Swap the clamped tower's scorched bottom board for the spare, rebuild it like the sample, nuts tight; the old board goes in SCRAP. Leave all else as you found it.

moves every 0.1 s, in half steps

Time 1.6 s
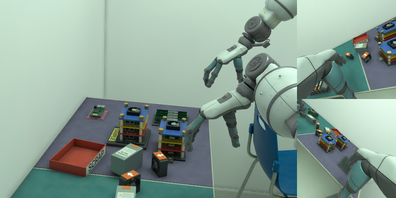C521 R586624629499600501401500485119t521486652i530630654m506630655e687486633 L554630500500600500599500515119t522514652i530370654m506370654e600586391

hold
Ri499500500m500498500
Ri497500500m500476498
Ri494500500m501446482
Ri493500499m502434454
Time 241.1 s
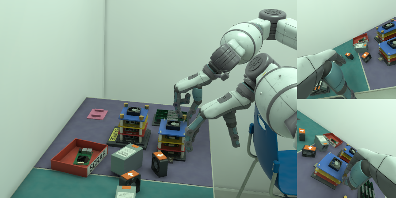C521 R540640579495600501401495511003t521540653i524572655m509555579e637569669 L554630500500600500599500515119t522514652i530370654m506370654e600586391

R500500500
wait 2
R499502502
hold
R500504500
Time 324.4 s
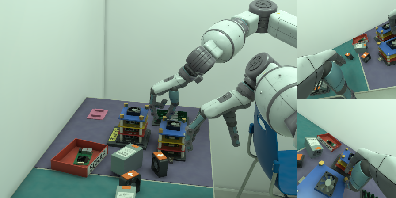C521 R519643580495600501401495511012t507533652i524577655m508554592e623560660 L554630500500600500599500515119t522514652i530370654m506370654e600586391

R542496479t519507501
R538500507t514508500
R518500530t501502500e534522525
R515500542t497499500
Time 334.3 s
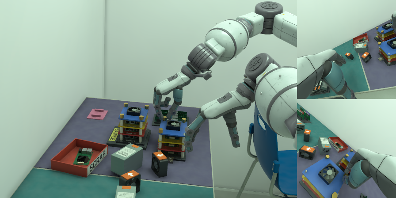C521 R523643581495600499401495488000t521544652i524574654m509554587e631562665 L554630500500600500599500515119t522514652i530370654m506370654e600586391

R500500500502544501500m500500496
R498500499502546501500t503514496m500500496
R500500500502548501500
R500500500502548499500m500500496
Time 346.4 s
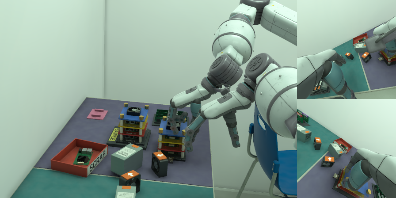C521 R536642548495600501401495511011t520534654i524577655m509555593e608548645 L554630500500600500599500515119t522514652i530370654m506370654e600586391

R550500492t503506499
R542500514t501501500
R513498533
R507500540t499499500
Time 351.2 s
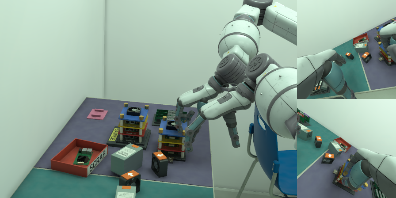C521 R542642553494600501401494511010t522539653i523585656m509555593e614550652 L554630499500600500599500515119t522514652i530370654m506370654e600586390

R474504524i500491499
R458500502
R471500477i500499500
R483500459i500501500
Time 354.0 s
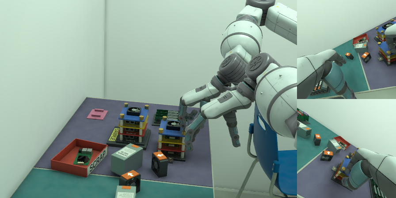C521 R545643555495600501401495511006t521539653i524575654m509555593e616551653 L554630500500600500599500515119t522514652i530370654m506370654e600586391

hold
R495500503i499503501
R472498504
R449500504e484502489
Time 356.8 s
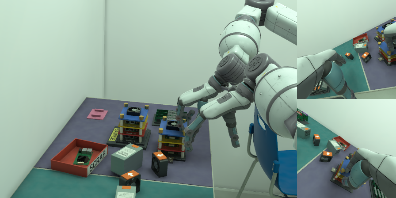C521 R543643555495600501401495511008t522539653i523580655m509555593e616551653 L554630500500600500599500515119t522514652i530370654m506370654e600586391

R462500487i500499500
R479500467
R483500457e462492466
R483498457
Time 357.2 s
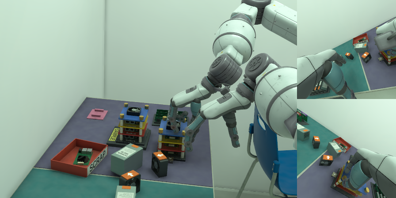C521 R536643551495600501401495511014t517532654i523577655m509555593e610549647 L554630500500600500599500515119t522514652i530370654m506370654e600586391

R510498472t506508499
R540500491t504509498
R539500516t501503499
R519498533t499500500
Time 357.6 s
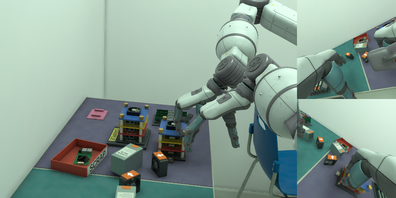C521 R541643548495600501401495511005t523540653i523577655m509555593e610548647 L554630499500600500599500515119t522514652i530370654m506370654e600586390

R513500539t499498500
R519504541
R508504529i500493498
R487502515i501494498
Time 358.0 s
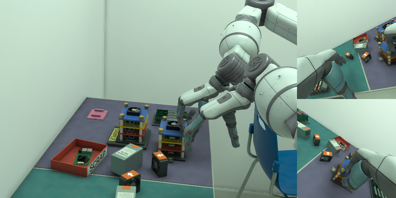C521 R543643556494600501401494511007t522539653i523578655m509555593e617551654 L554630500500600500599500515119t522514652i530370654m506370654e600586391

R477500501500490500500i500499500
R478502489500480500500
R486500483500476500500i500501501
R494500479500474500500i500501500
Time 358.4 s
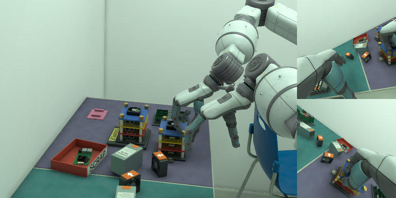C521 R539643555495600500400495502007t522539653i523577655m509555593e617551654 L554630499500600500599500515119t522514652i530370654m506370654e600586390

R499500483500474500500
R502502488498478499500
R502502494498486501500
R500502500
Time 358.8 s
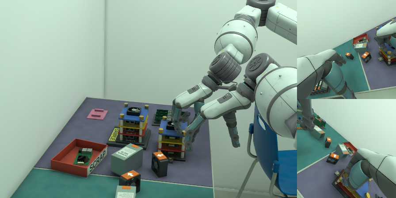C521 R539643552495600499401495484007t522539653i524578655m509555593e618551655 L554630500500600500599500515119t522514652i530370654m506370654e600586391

hold
hold
Ri500499500
Rt499504500i500495500
hold
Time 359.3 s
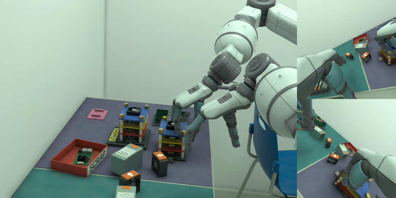C521 R539643552494600499402494484006t522539653i524576655m509555593e618552655 L554630500500600500599500515119t522514652i530370654m506370654e600586391

Ri501495500
Rt500499500i500498499
Rt501505499i501493498m500500499
Rt502511497i502487496m500499496
Rt502516495i503483494
R500500500500504500500m500500496
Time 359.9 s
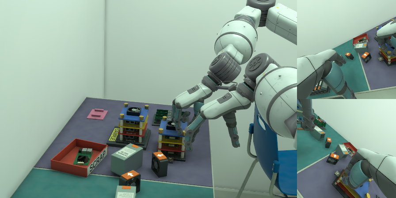C521 R539643552494600499402494484001t521542653i524573655m509554590e618552655 L554630500500600500599500515119t522514652i530370654m506370654e600586391

R501500498501520498500m500500496
R501500498501536498500m500500496e470492474
R501500498500544500500m500500496
R501500498502548501500m500500496
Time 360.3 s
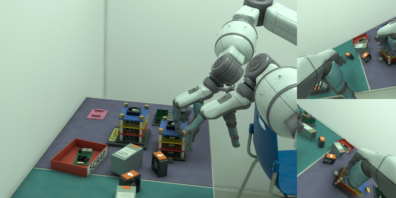C521 R539643552495600500400495506000t520543652i524572654m509554585e613550651 L554630500500600500599500515119t522514652i530370654m506370654e600586391

R501498498502548501500
R500498500502548501500i502485495m500500496
R500500500502548499500
R500498500502544499500t505515495m500501497
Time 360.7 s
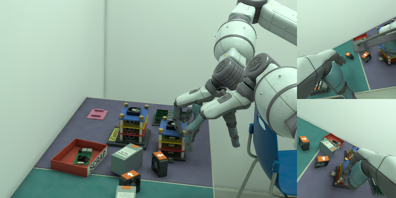C521 R539643552495600501408495540001t519542652i524572654m509554580e604546641 L554630500500600500599500515119t522514652i530370654m506370654e600586391

R501498498502526501500
R500500500502510501500
hold
hold
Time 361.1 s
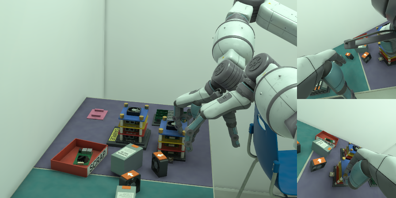C521 R539643552495600503414495551001t520542652i524572654m509555579e601545637 L554630500500600500599500515119t522514652i530370654m506370654e600586391

Rt504512497i502489497
Rt501504499i500496499
Rt500499500i500501500
hold
Ri500501500
Rt500499500
Rt500498500i499503500
Rt500497500
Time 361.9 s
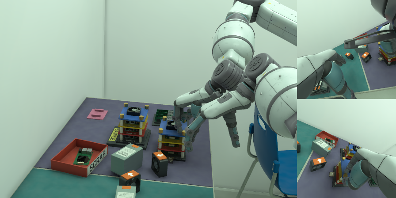C521 R539643552495600503414494551005t519539653i524574655m509555579e601545637 L554630500500600500599500515119t522514652i530370654m506370654e600586391

hold
Rt501500500i500502500m500499506
R500500500500494500500t502500500i500502500m500499505e505506510
R500500500500462500500m500499510e532520545
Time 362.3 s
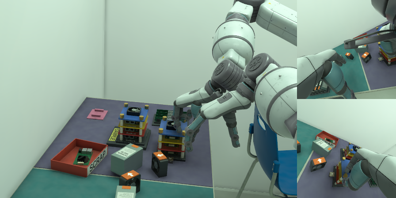C521 R539643552495600503414494550008t520538653i524577655m509554582e601545637 L554630500500600500599500515119t522514652i530370654m506370654e600586391

R502500501498426499500
R503500503498408499500m500501505
R503500503498412501500m500500503
R500498500498444501500m500500503
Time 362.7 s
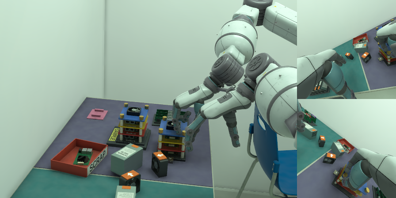C521 R539643552495600501400495493008t521538653i524579655m509554590e615551652 L554630500500600500599500515119t522514652i530370654m506370654e600586391

R498498499496478501500
hold
hold
R500500500t500500501i500498500
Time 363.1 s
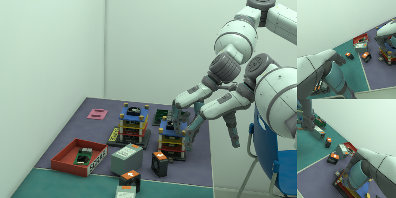C521 R539643552495600499402495484008t521538653i524579655m509554592e618552655 L554630499500600500599500515119t522514652i530370654m506370654e600586390

R500500500500500500500t500503501i500495500
Rt500504500
Rt500506500i500495500
Rt500505500i500499500
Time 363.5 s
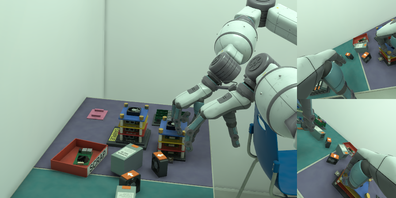C521 R539643552495600499401495484003t521541653i524575655m509554592e618552655 L554630500500600500599500515119t522514652i530370654m506370654e600586391

Rt500502499i500497499
Rt501508497i501491497m500500498
Rt502513495i503484495m500499496
R500500500500502500500t502515495i503483494
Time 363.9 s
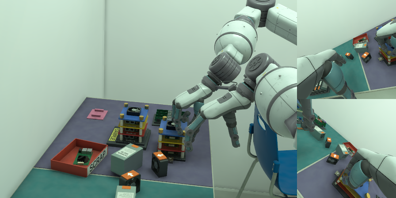C521 R539643552495600499401495484000t521542653i524573655m509554590e618552655 L554630500500600500599500515119t522514652i530370654m506370654e600586391

R500500500500520500500t502515495m500500496
R501500498500538500500m500500496
R501500498502544501500m500500496
R500500500502546501500m500500496
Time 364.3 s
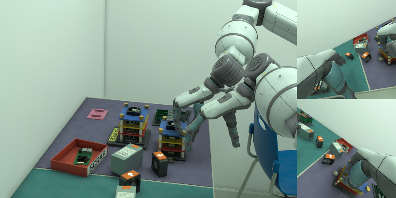C521 R539643552494600500401494510000t520543652i524572655m509553585e613550650 L554630500500600500599500515119t522514652i530370654m506370654e600586391

R500498500502548499500
R500498500502548499500m500500496
R500500500502546501500e457490454
R500498500502544501500
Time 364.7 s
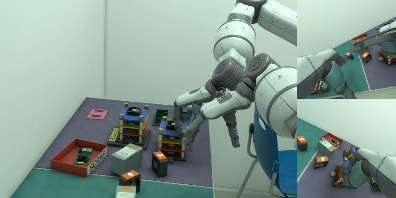C521 R539643552495600502410495543000t519542652i525572654m509554581e604547641 L554630499500600500599500515119t522514652i530370654m506370654e600586391

R500500500502528499500t505516495m500501498
hold
R502498501
R502498501500500500500i502486495m500501499
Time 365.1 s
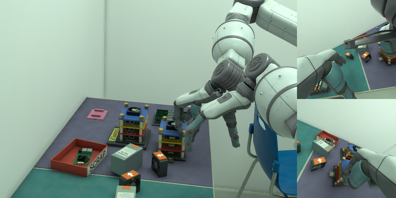C521 R539643552496600503414495551000t519543652i525572654m509555579e601546637 L554630500500600500599500515119t522514652i530370654m506370654e600586391

Rt504512497i501489497
Rt501504499i500496499
R500500500500498500500t500499500i500500499m500499501
R499500502i500500499
Rt500499500i500501500
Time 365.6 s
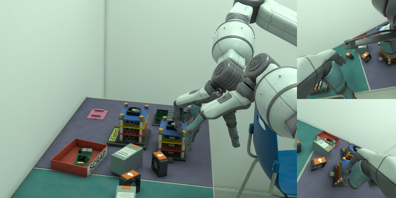C521 R539643552496600503414495550003t519541653i524574654m509555579e601546637 L554630500500600500599500515119t522514652i530370654m506370654e600586391

R500498500t500499500
R500496500500502500500t500497500i500503500
R500484500t501493500i499507500m500500503
R500468500t502490500i499511500m500500506
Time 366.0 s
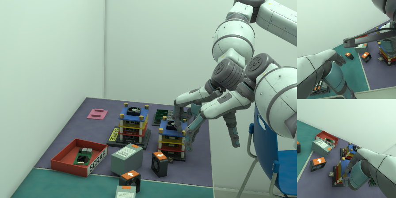C521 R539643552496600503414495551006t519539653i524576654m509554579e601545638 L554630500500600500599500515119t522514652i530370654m506370654e600586391

R505450506t502489500i498512500m500500504
R511442514500498500500t501489500i498512500m500500508
R522448530500492500500t501489500i499511500m500500508
R533460550499484498500t500488500i499511500
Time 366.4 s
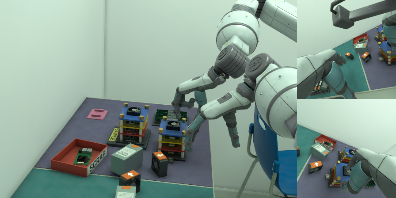C521 R541631555495600503413494549029t521524653i522593655m509554589e608542643 L554630499500600500599500515119t522514652i530370654m506370654e600586391

R544468569499478496500t501488501i500511500e597538596
R553472581499476496500t500488500i499511500m500500501e615562605
R557474582499476498500t500489500i500511500
R556476579497476497500t500492500i500508500
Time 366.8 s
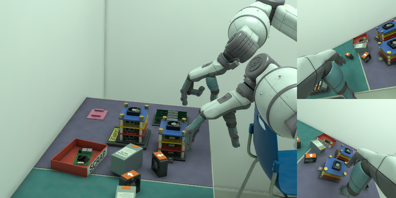C521 R552624571497600502406497533051t521509653i521607655m509554592e632554664 L554630500500600500599500515119t522514652i530370654m506370654e600586391

R551478574499476496500t500495500
R546480568499478496500i500502500
R539482558499482498500
R532486547499486498500
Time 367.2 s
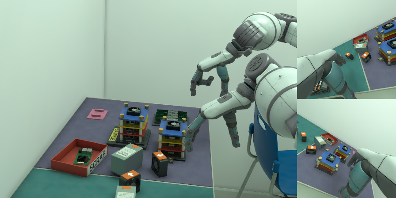C521 R562620586499600500402499518058t521504653i521611655m509554592e656576676 L554630500500600500599500515119t522514652i530370654m506370654e600586390

R523490534501488498500
R516494524501492498500
R509496513
hold
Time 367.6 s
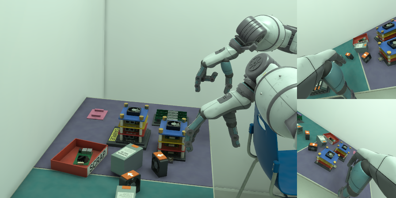C521 R566618591499600500401499511058t521504653i521611655m509554592e664586678 L554630500500600500599500515119t522514652i530370654m506370654e600586390

R500500500501500498500
hold
hold
hold
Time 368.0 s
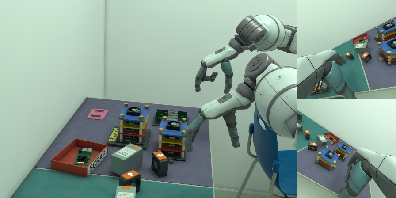C521 R566618591500600500401500511058t521504653i521611655m509554592e664586678 L554630500500600500599500515119t522514652i530370654m506370654e600586391

hold
hold
hold
hold
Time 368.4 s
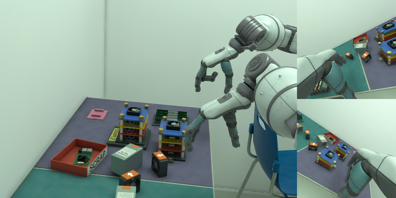C521 R566618591500600500401500511058t521504653i521611655m509554592e664586678 L554630500500600500599500515119t522514652i530370654m506370654e600586391

hold
hold
hold
hold
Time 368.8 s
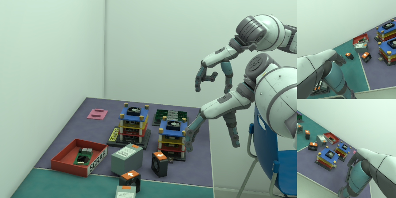C521 R566618591500600500401500511058t521504653i521611655m509554592e664586678 L554630500500600500599500515119t522514652i530370654m506370654e600586391

done
